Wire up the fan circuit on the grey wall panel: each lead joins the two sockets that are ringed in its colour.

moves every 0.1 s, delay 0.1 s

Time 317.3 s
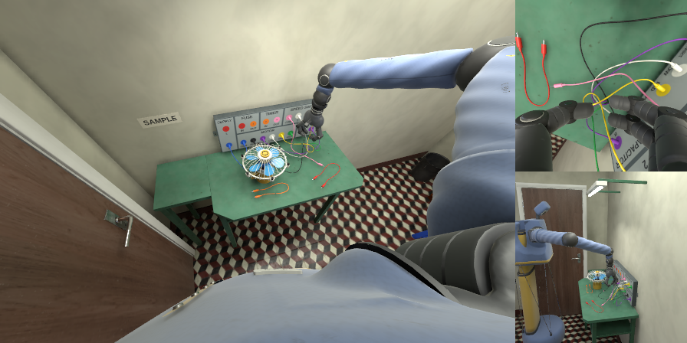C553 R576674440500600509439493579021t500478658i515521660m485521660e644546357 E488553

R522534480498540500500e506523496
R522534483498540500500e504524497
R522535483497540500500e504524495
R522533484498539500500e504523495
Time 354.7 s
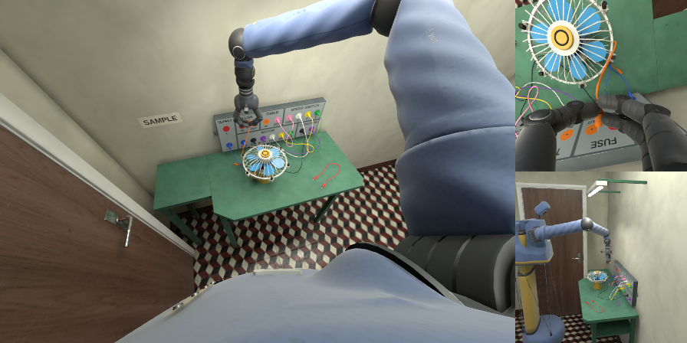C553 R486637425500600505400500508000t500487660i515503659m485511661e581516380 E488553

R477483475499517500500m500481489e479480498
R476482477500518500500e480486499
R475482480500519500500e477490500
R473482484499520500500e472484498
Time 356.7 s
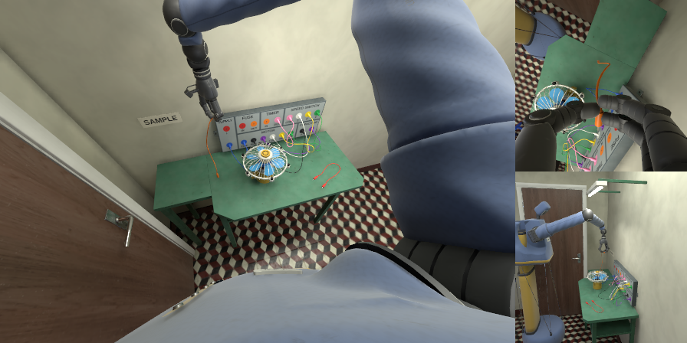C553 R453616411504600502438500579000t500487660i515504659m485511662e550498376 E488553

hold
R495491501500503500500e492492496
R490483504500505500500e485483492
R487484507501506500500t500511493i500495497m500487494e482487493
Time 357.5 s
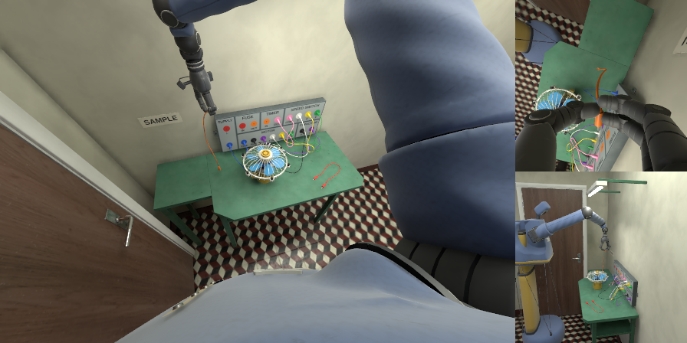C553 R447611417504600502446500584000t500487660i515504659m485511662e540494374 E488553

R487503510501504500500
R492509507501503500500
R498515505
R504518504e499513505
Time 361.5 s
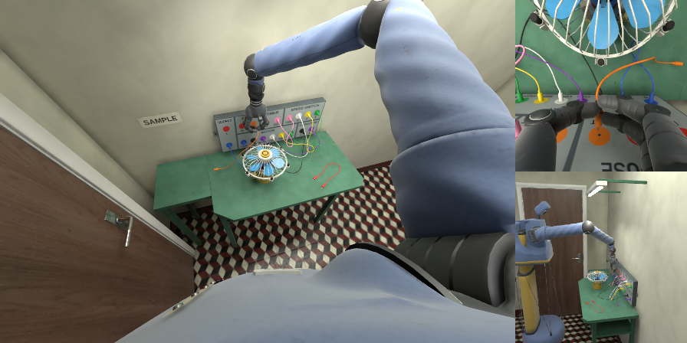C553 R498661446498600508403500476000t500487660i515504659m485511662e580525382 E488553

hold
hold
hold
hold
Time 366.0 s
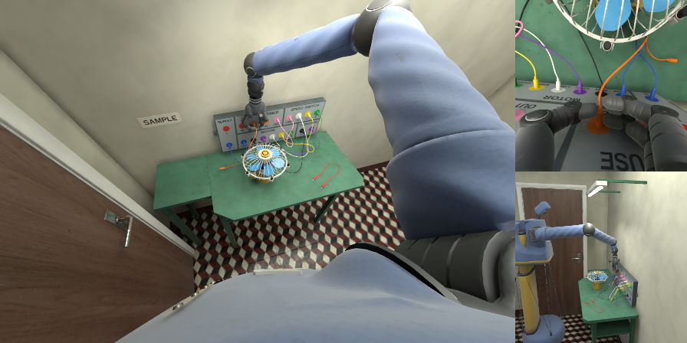C553 R496662452497600509406500467015t500480659i515517660m485518660e578530383 E488553

Rt500499500i500502500m500502500
hold
Rt500501500
hold
R499493497
R499486496m500499500
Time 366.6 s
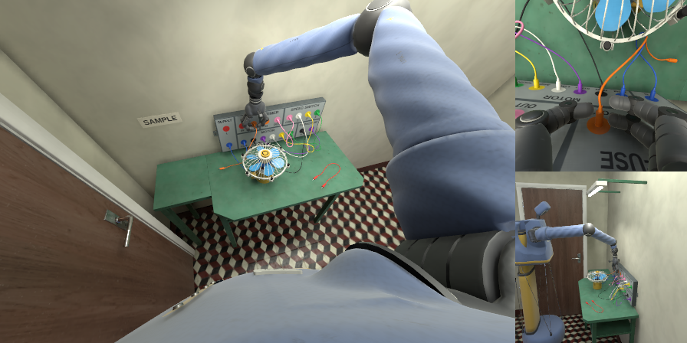C553 R496662452497600509406500467022t500477659i515521660m485522660e578530383 E488553

R495486491500497499500
R488493483500492498500
R479501476500486497500
R474508473500482497500
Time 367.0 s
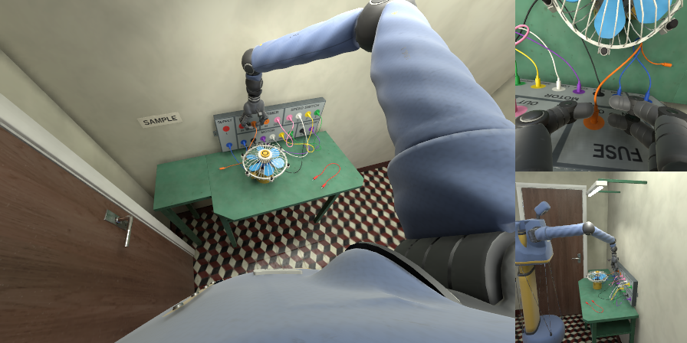C553 R493658447498600509408501460021t500478659i515521660m485521660e576526383 E488553

R471515473500480498500e478503503
R471520475499478499500e477505503
R469525476499475499500
R467532475499472499500
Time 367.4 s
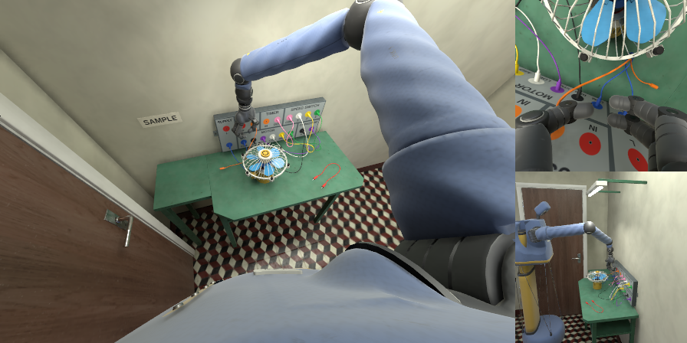C553 R482666437498600507425503433021t500478659i515521660m485521660e566527384 E488553

R463536474499469500500
R462539473499467500500
R462541473499466500500e467533503
R462541474499466500500e467535502
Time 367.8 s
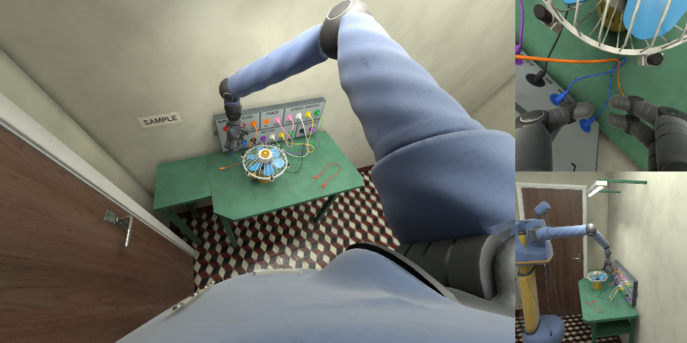C553 R466682426496600504464502407021t500478659i515521660m485521660e552537385 E488553

R467539476499469500500e467532500
R471534480499474500500
R479529483499480500500
R484520488500486500500e486526498
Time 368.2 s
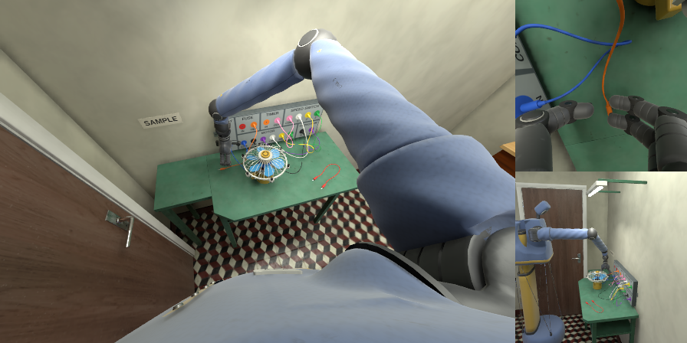C553 R454698417496600500502500400021t500478659i515521660m485521660e541547385 E488553

R490512493500491500500
R494508495500494501500
R497502497
R499501497500499500500
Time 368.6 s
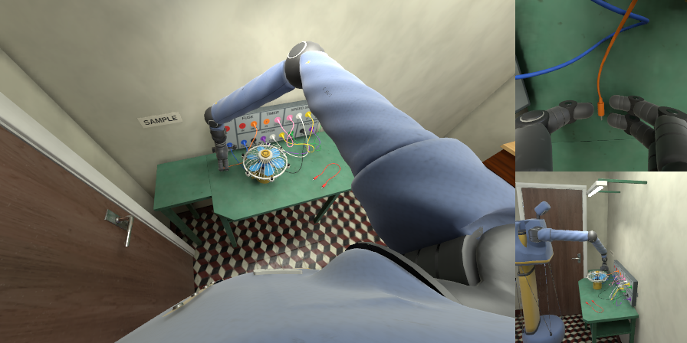C553 R450705413495600499519500402021t500478659i515521660m485521660e537553384 E488553

hold
hold
hold
R499505500501496500500
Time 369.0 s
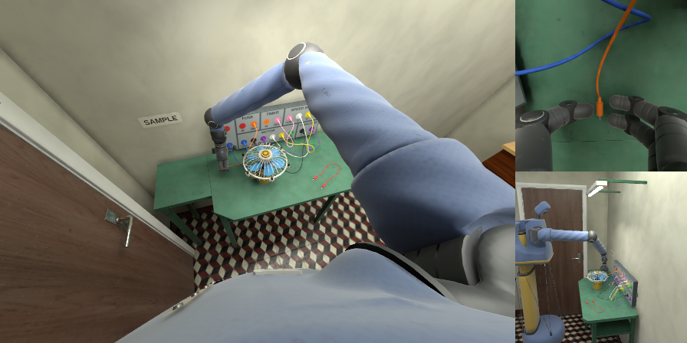C553 R450705413496600499519500402021t500478659i515521660m485521660e537553384 E488553

R499511501501493500500e495514499
R499514500500495500500e499523499
R500512499500498500500e502522499
R500509498500499500500
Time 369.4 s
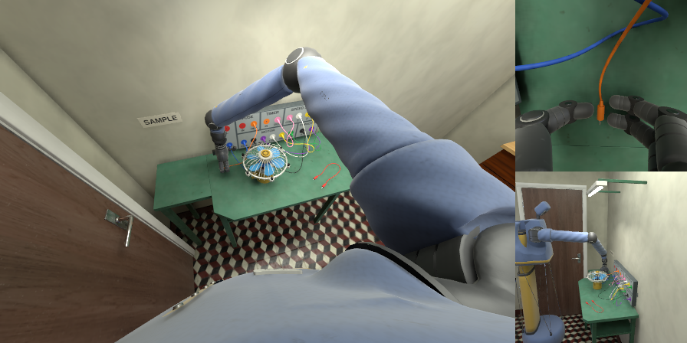C553 R449710414496600499526500403021t500478659i515521660m485521660e537559384 E488553

R500505499
hold
hold
R499499499
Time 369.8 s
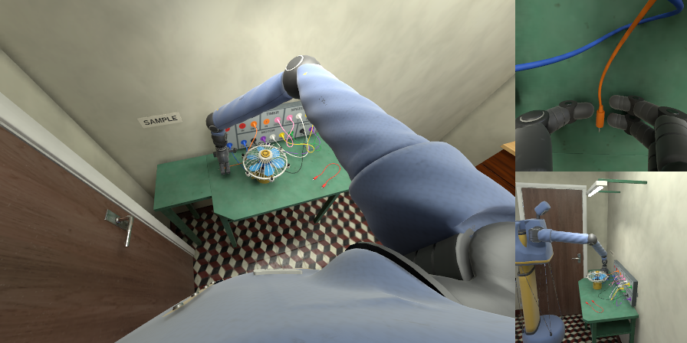C553 R449712414496600499527500404021t500478659i515521660m485521660e536560384 E488553

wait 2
R499501498
R499504498
R499498499i500500501
hold
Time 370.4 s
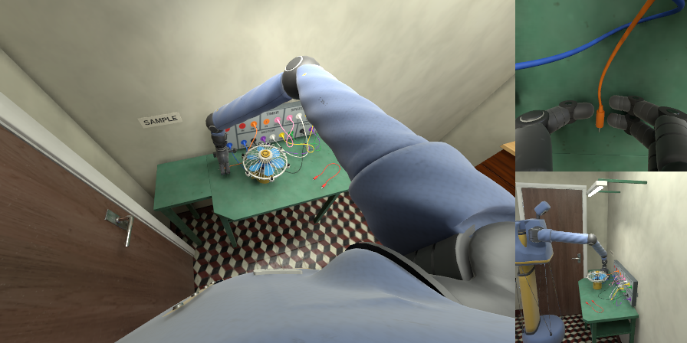C553 R449712414496600499526500404020t500478658i515520659m485521660e536561384 E488553

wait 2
R500499499
hold
Rt500502500i500498500m500498500
Rt500505500i500495500m500495500
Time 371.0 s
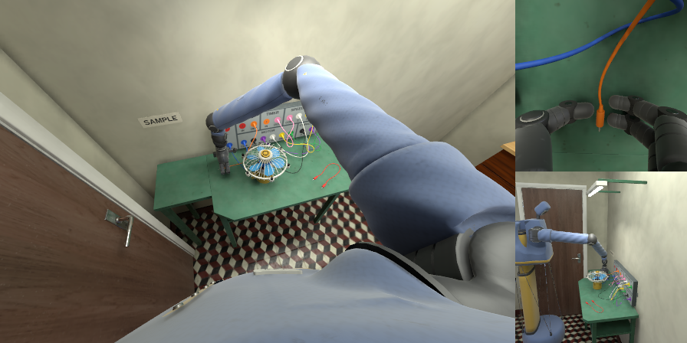C553 R449712414496600499527500404020t500478658i515520660m485520660e536561384 E488553

hold
Rt500504500i500496500m500495500
Rt500503500i500496500m500495500
Rt500503500i500496500m500495500
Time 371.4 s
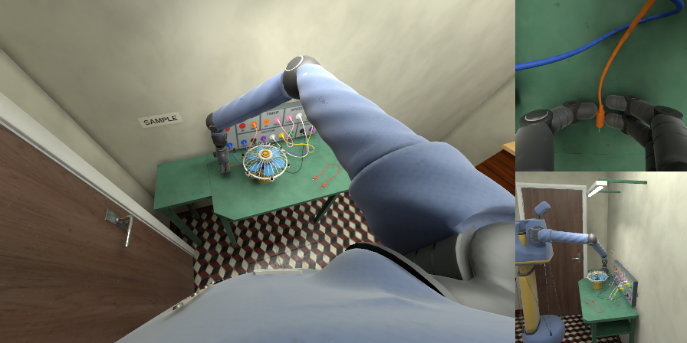C553 R449712414496600499527500404009t500483659i515515659m485514660e536561384 E488553

Rt500501500i500496501m500499500
Rt500498500i500496501m500501500
Ri500495501
Rt500501499i500500499m500499499
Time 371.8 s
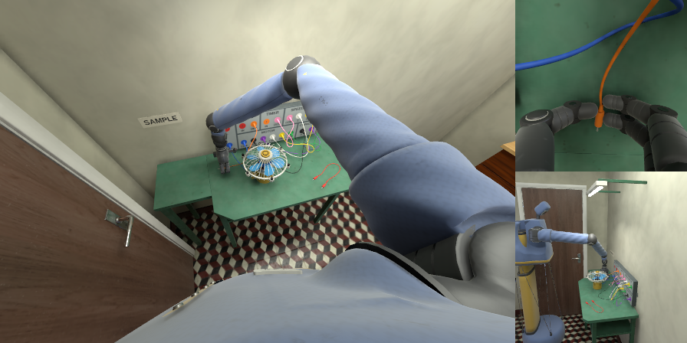C553 R449712414496600499527500404007t500483659i515511660m485514660e536560384 E488553

Rt500507497i500497498m500494498
Rt500512494i500494495m500490495
Rt500512493i500492495m500490495
Rt500508496i500495497m500493496
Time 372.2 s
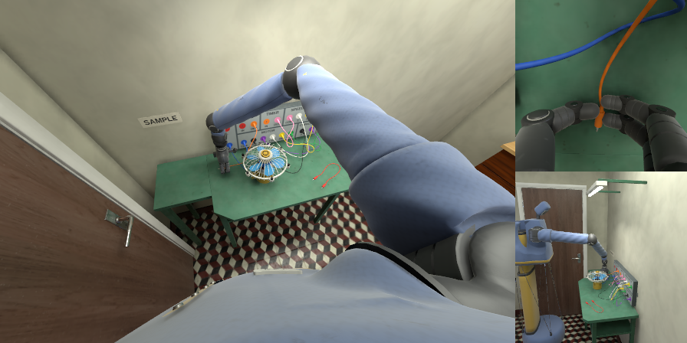C553 R449712414496600499527500404002t500486657i515508658m485513660e536561384 E488553

Rt500504498i500498499m500495498
hold
Rm500494498
Rt500505498i500497499
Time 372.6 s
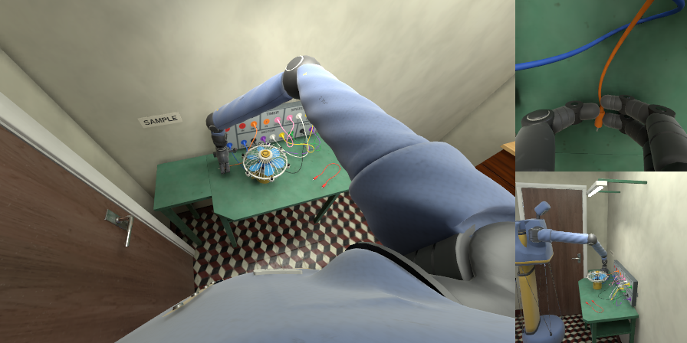C553 R449712414496600499527500404002t500486657i515508659m485513660e536561384 E488553

hold
hold
hold
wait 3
R499488499
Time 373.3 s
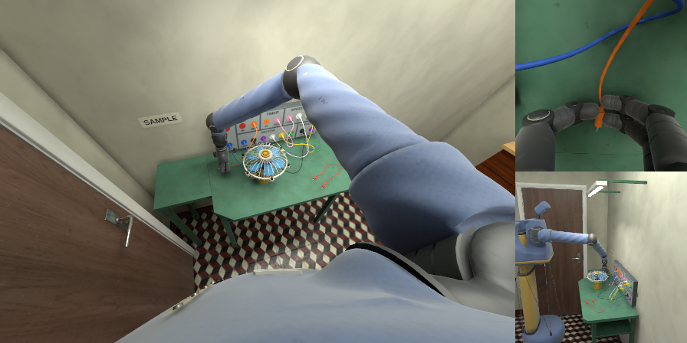C553 R449712414496600499527500404002t500486658i515508659m485513660e536561384 E488553

R498475499
R497461500t500506497i500496498m500493497
R495454499500501500500
R492444501500503500500
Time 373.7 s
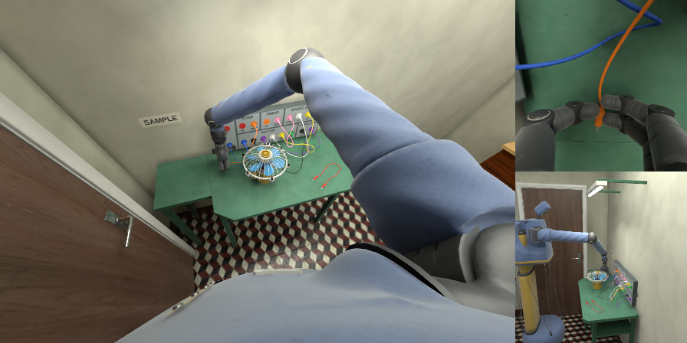C553 R449701414495600499526500404002t500486658i515508659m485513661e540551385 E488553

R491439503500504499500t500507496i500495497m500492496e499465499
R490435504499505499500t500509495i500494497m500491495e499462498
R490434504499506500500t500510495i500493497m500490495e499463497
R495433505500509500500t500511494i500493496m500489494e504465497
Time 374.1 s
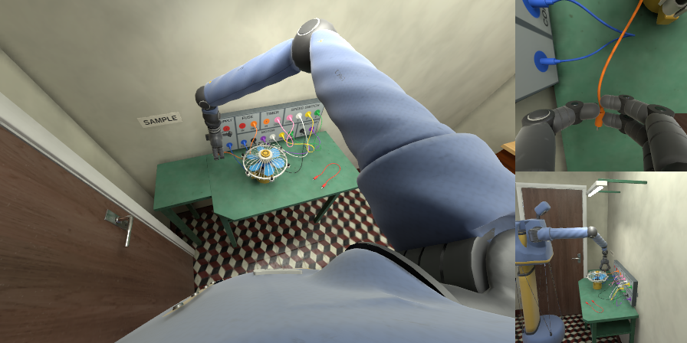C553 R446678415495600500521501402001t500487658i515507659m485513660e541539384 E488553

R501434505500512499500t500512493i500492495m500487494e507466496
R506435507499515500500i500491495e511469496
R511435509499518500500t500512493e515469495
R518438510499521500500t500513492
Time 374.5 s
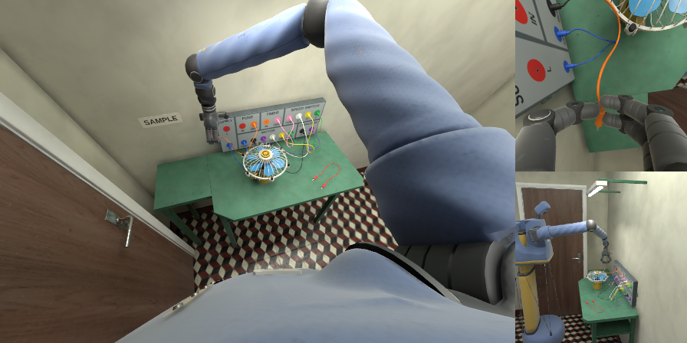C553 R446647419495600500501500400000t500487658i515506659m485513661e548519382 E488553

R524442512499523499500m500487493
R534449516500526499500
R542457518500529500500e531476493
R551468520499530500500e534475491
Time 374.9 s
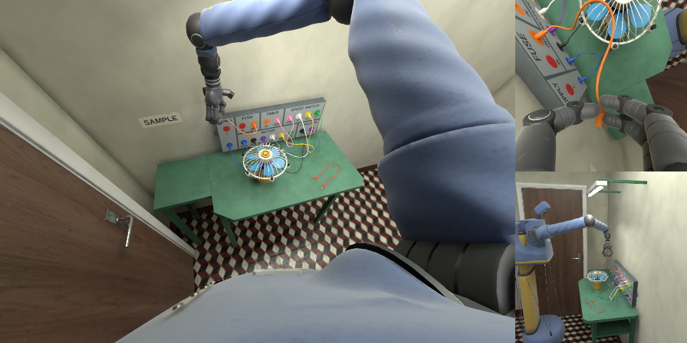C553 R456626424496600502471500404000t500487658i515506659m485513661e558511381 E488553

R556477521499531499500e536486493
R558490521500530499500e539502497
R559502521500529499500e539512499
R558515518500527500500e539517499
